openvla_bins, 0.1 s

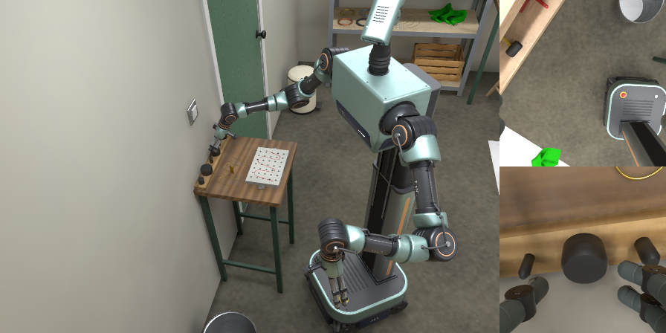R -167 -108 1989, -31 58 76, -35 67 -65, 57, tips 0 -37 146, 12 37 147, -12 37 147. L 237 345 1200, 10 71 70, -34 -64 69, 126, tips 0 75 145, 12 -74 147, -12 -74 147. Base. Camera 1376, -9 -71 -70

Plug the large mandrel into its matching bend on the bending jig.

127 133 133 128 128 128 100 128 128 128 128 128 128 128 128 128 128 128 128 128 128 128 255 128 128 128 128 128 128 128 128 128 128 128 128
